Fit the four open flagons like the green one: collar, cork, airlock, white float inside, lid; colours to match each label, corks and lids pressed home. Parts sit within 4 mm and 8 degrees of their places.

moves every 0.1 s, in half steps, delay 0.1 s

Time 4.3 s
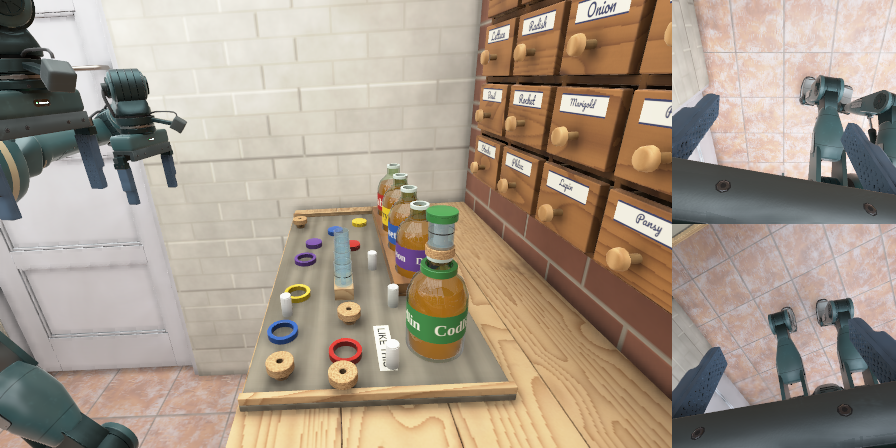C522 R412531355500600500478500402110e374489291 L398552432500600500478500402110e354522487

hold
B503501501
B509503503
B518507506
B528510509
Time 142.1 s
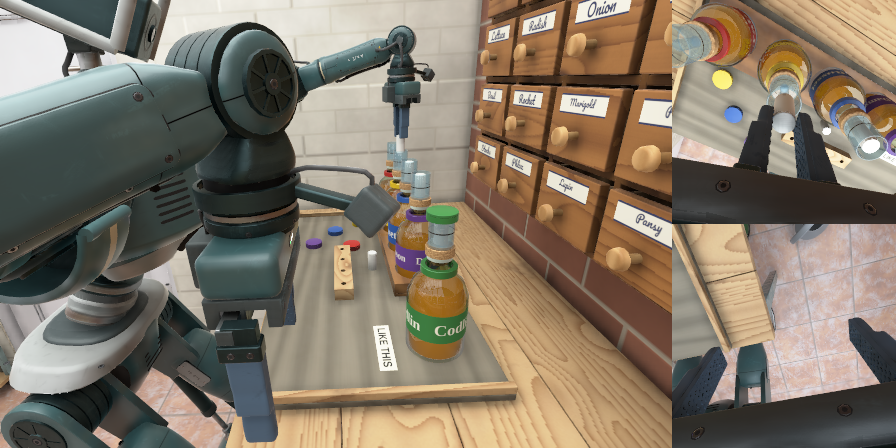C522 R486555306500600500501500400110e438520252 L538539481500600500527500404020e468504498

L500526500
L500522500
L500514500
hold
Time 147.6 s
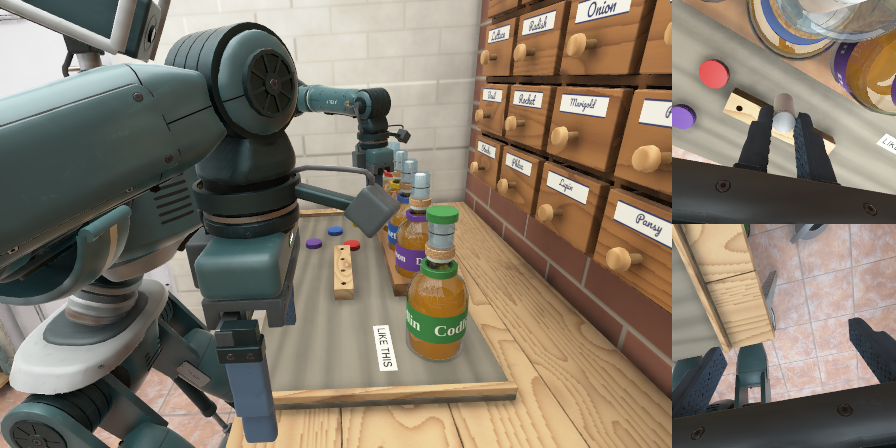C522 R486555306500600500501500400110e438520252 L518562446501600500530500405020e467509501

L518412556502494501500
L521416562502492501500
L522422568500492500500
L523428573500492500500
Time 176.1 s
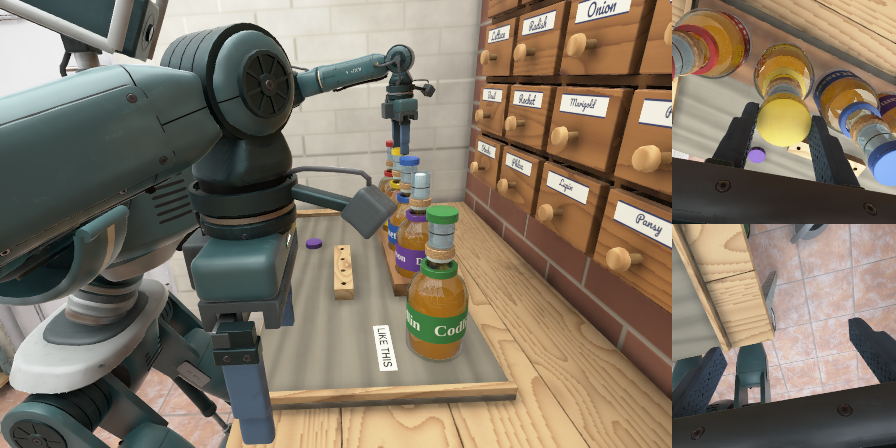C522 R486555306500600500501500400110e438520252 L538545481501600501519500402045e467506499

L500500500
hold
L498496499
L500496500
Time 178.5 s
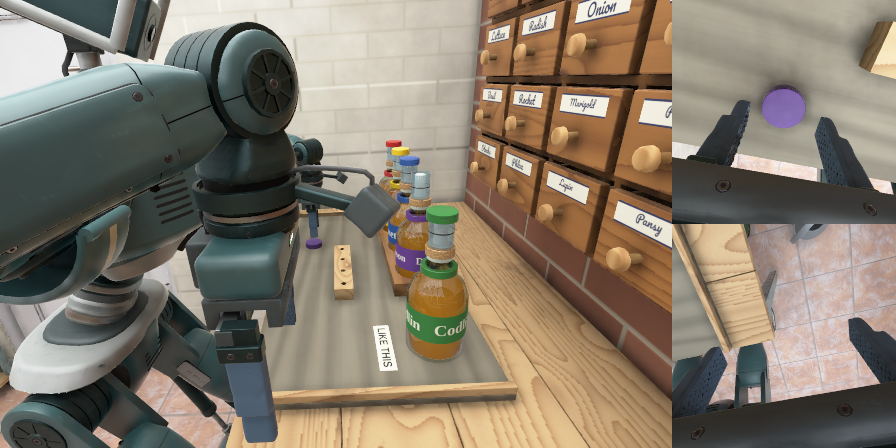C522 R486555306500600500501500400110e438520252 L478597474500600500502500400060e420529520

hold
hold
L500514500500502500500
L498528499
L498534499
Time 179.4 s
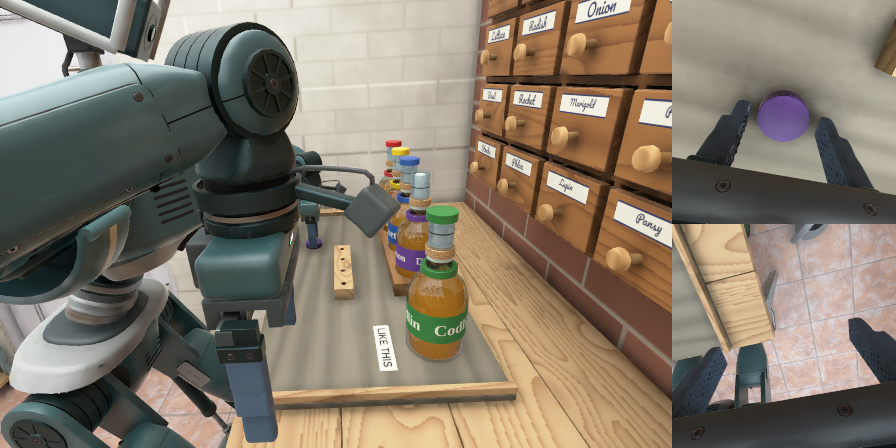C522 R486555306500600500501500400110e438520252 L478605473500600500501500400060e423529519

hold
hold
L500500500500500500482
hold
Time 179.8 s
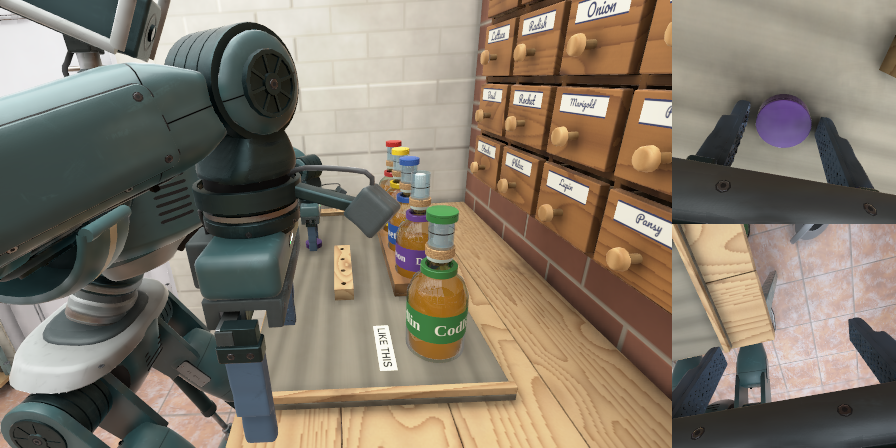C522 R486555306500600500501500400110e438520252 L478606473500600500501500400059e423529519

hold
hold
hold
hold
L501480498
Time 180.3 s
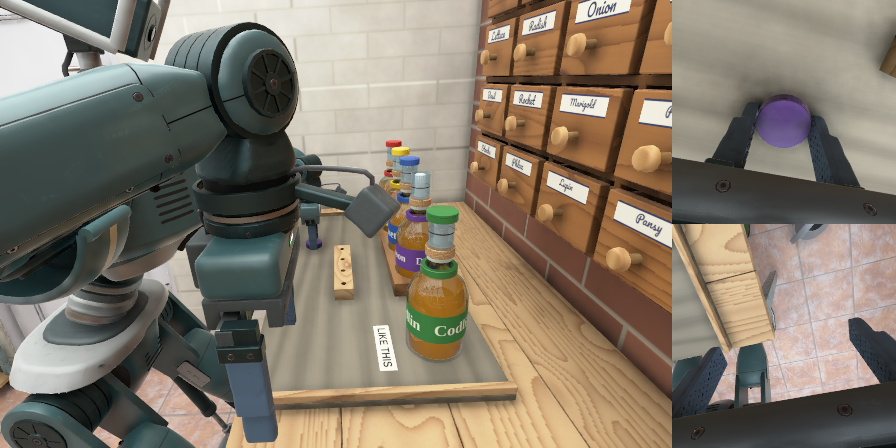C522 R486555306500600500501500400110e438520252 L478606473500600500501500400045e423529519

L505458496500500500496
L520436485
L535422473500500500504
L546416464
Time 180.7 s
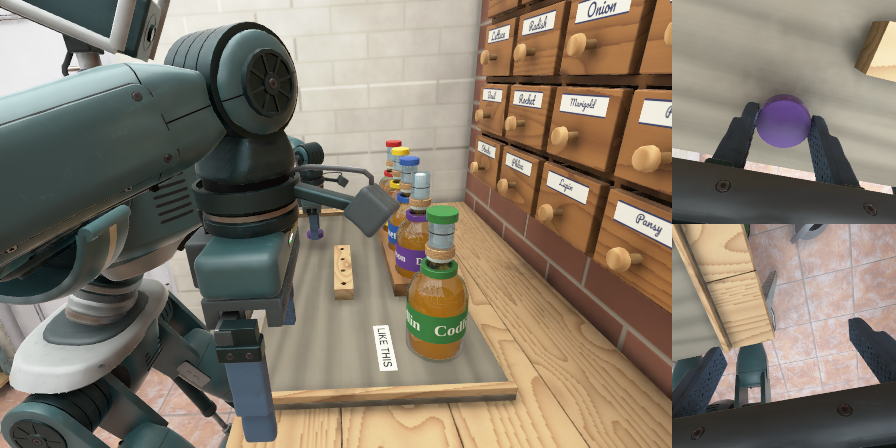C522 R486555306500600500501500400110e438520252 L482593470500600500501500400045e426528519

L551414460499500502492e567464490
L555416455
L557418454500498500490
L559422453
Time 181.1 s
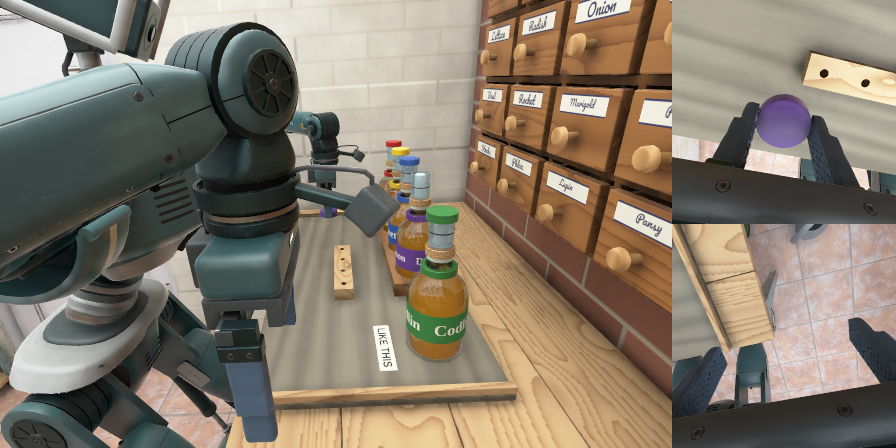C522 R486555306500600500501500400110e438520252 L493575461500600500501500400044e442520516

L560424454
L562424450
L564426449e567448454
L564428449
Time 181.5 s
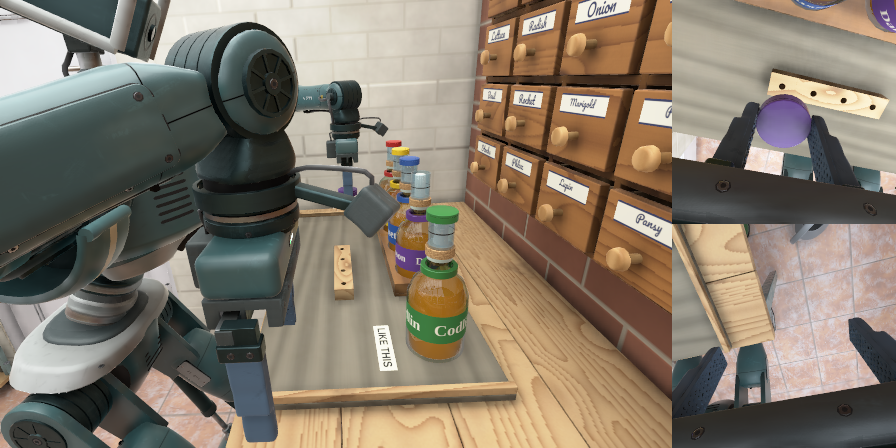C522 R486555306500600500501500400110e438520252 L506559451499600500502500400044e458510507

L565430447
L567436447
L570438443499500497500
L571442442
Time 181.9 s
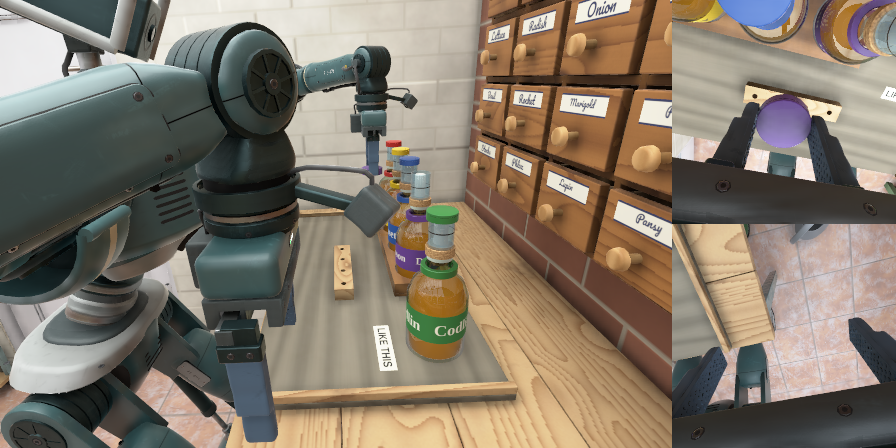C522 R486555306500600500501500400110e438520252 L520545439499600500501500400044e471501494

L574448441e552466419
L572458443
L569468445501500498500
L552482458
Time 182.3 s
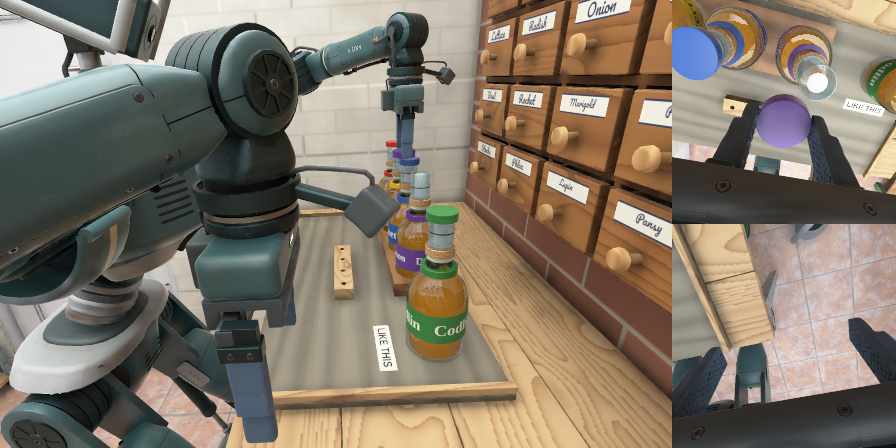C522 R486555306500600500501500400110e438520252 L535535426499600500501500400044e481496476

L534492475
L515496488
L505500496
hold
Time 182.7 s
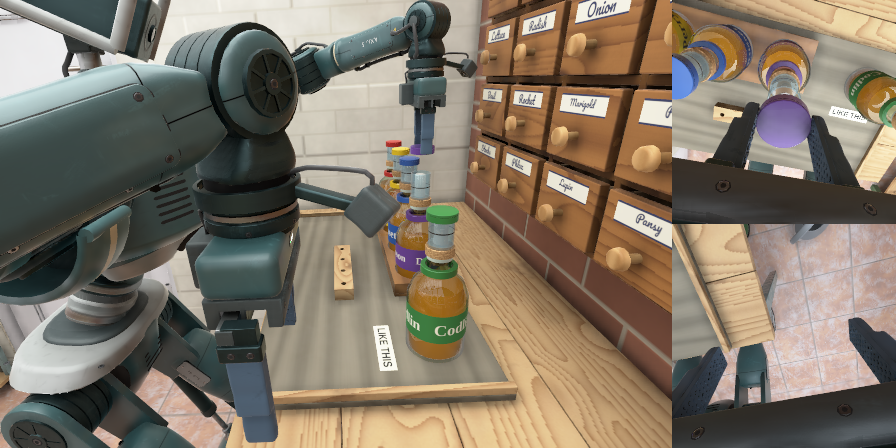C522 R486555306500600500501500400110e438520252 L539534422500600500501500400044e484495470

hold
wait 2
L497520501
L496540499
L498546499
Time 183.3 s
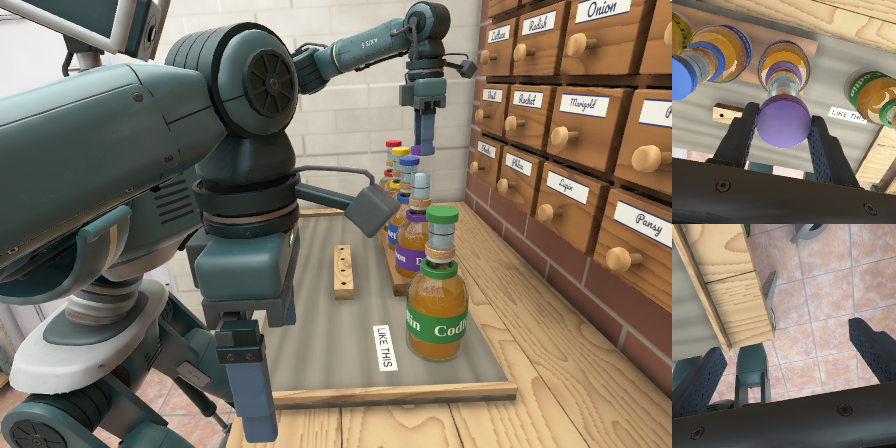C522 R486555306500600500501500400110e438520252 L539538422500600500501500400044e484497471

L498540499
L498532499
L500524500
L500514500
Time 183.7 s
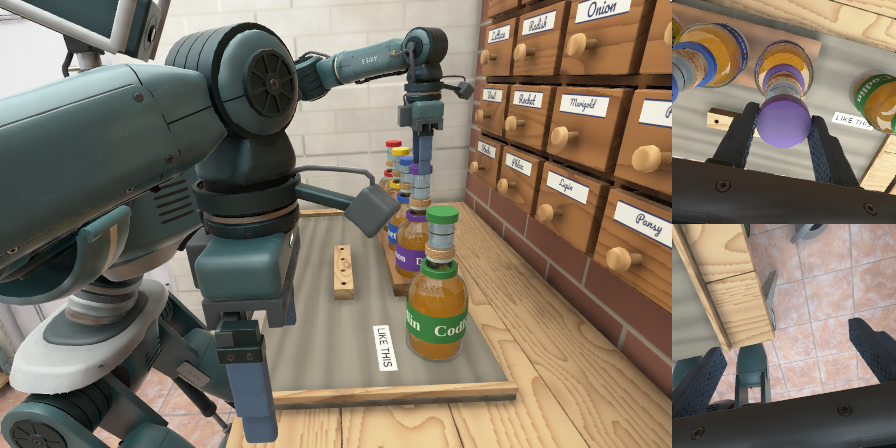C522 R486555306500600500501500400110e438520252 L539545422500600500501500400044e485500473

hold
hold
L500512500
L500520500
L499528502
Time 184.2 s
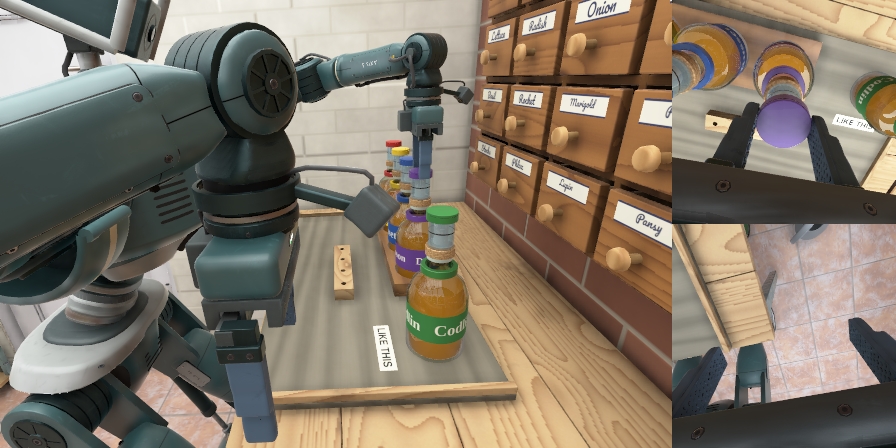C522 R486555306500600500501500400110e438520252 L539546422501600500501500400044e485500473

L499532502
L500532500
hold
hold
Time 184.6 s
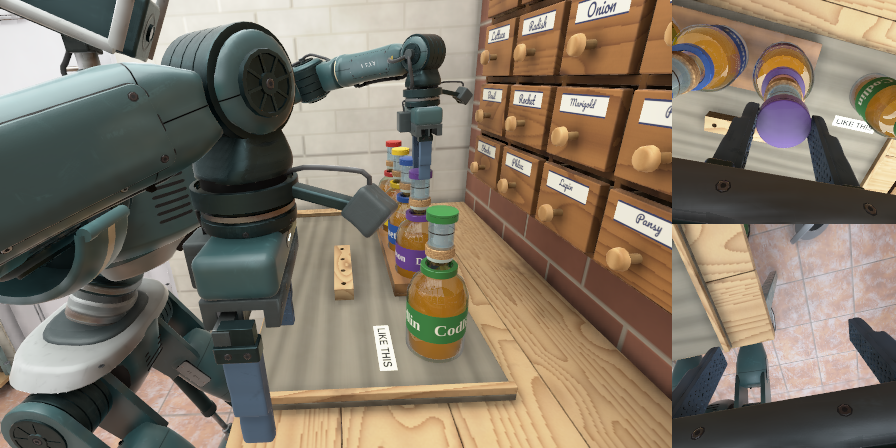C522 R486555306500600500501500400110e438520252 L539546422501600500502500400044e485501474

hold
L500516500
L500504500501500503513e499494497
L498500499
hold
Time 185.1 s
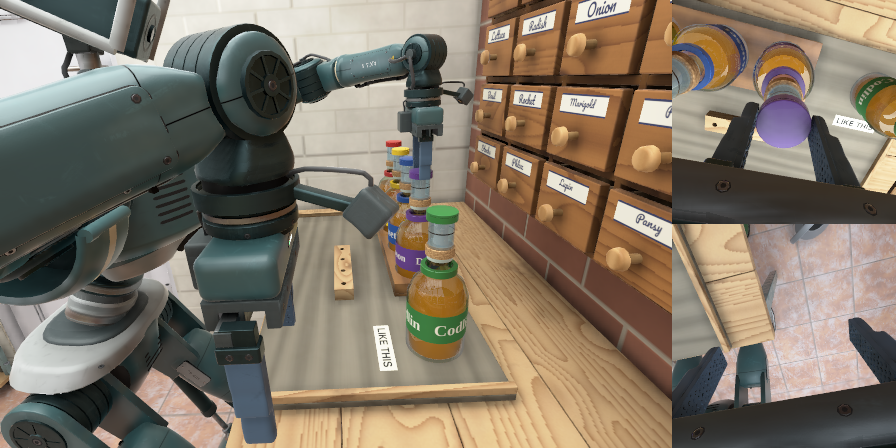C522 R486555306500600500501500400110e438520252 L539546422500600500502500400054e485500473

hold
L500496500
L500480500
L493460500500500500511
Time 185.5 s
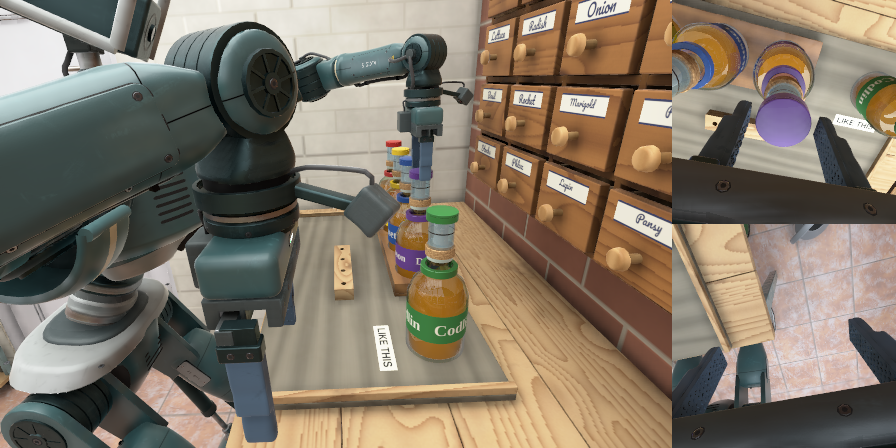C522 R486555306500600500501500400110e438520252 L539545422500600500502500400057e485499473

L465446498
L433444498500500500522
L410454497
L399468497499500502500e458476544
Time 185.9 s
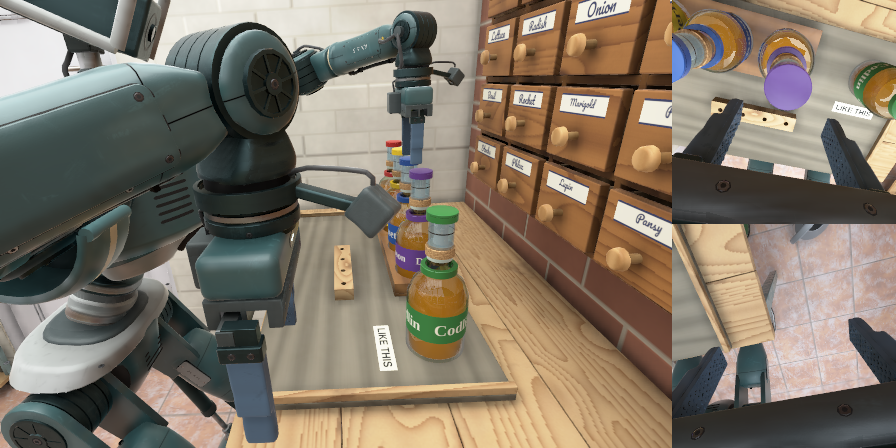C522 R486555306500600500501500400110e438520252 L529534422501600500501500400080e479494478

L397480495e458480541
L401486496e463486537
L425492497e472492527
L452496499
